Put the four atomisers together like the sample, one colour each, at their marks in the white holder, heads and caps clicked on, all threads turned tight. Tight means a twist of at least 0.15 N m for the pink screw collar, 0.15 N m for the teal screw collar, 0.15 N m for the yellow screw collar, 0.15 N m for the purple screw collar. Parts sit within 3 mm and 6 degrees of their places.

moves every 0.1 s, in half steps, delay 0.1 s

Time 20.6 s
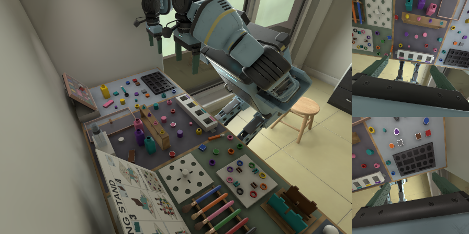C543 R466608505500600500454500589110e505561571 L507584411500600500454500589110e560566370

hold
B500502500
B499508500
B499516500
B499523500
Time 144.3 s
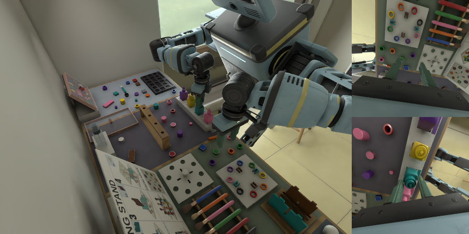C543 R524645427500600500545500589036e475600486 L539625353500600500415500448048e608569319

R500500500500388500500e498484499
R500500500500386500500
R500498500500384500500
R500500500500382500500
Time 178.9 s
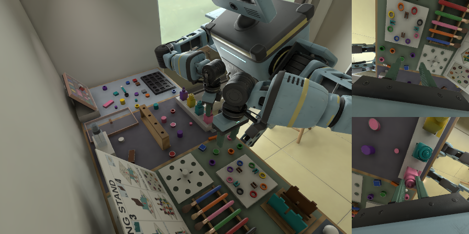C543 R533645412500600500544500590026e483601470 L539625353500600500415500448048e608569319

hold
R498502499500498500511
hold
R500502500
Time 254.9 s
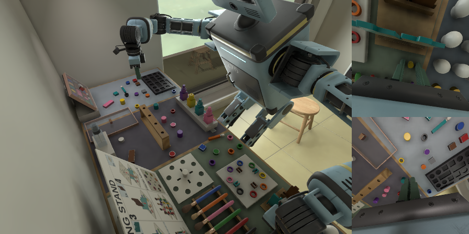C543 R447625458500600500488500599003e471582531 L571665292515598509552500415027e628587320

L500498500500500500481
hold
hold
hold
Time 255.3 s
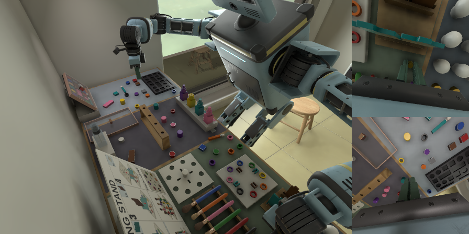C543 R447625458500600500488500599003e471582531 L571664292515598509552500415013e628587320

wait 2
L500480500
L499458504
L491438520
L483430541
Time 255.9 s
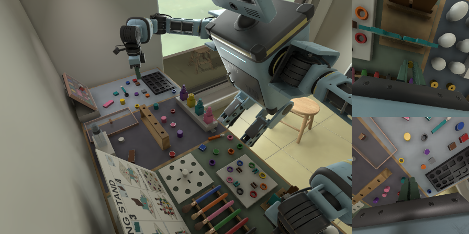C543 R447625458500600500488500599003e471582531 L571658292515599509552500415013e630586320

L471444573
L459466601
L454478612
Re498500499 L453482616502500501500e475484493
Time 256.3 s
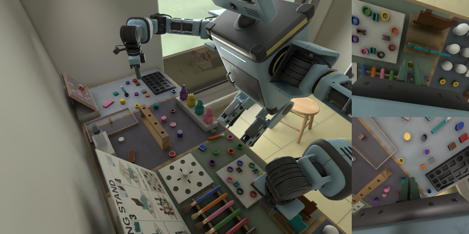C543 R447625458500600500489500599003e471582531 L564648310515599508552499415013e631585321

L453482618
L453480616
L453480616
L453480618
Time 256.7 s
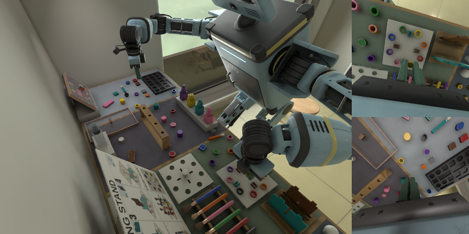C543 R447625458500600500489500599003e471582531 L555643335515599508552499415013e624582319

L453480616e419466495
L453480616e407462500
L453480616e401460507
Re500496500 L453480616
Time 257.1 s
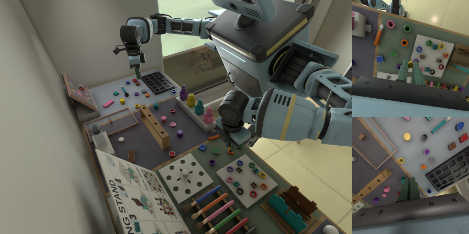C543 R447625458500600500489500599003e471582531 L545639360515599508552499415013e606575318

L453480616502500501500
L453480618
L453482616
L453480616e391470554
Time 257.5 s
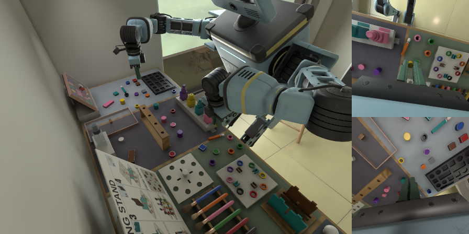C543 R447625458500600500488500599003e471582531 L536634386515598508552499415013e582567324

L453478616e394470567
L453478616e400474575
L454480614e409480580
L454480614e418480586
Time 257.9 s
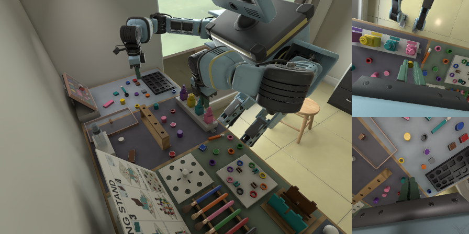C543 R447625458500600500488500599003e471581531 L526630411515598508552499415013e558561339

L454480614
L457484611
L466504590502500501500
L474524568
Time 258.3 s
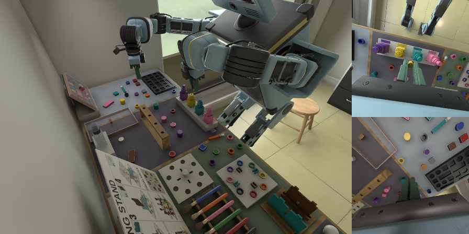C543 R447625458500600500488500599003e471581531 L517626435515598508552499415013e541558360

L485532535
L495530511
L498518499
hold
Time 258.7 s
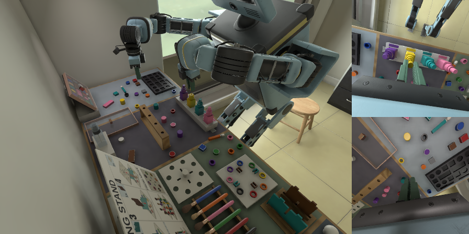C543 R447625458500600500488500599003e471581531 L514632442515598509552500415013e535562368

L500502500
hold
L500500500
hold
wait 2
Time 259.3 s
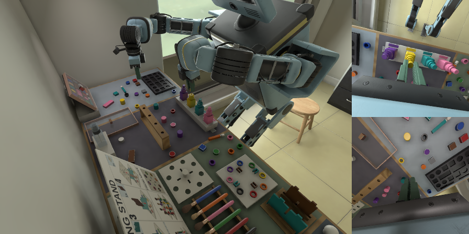C543 R447625458500600500488500599003e471581531 L514633442515598509552500415013e535562368

L502506501
L502510501
L500512500
L500512500
L500512500
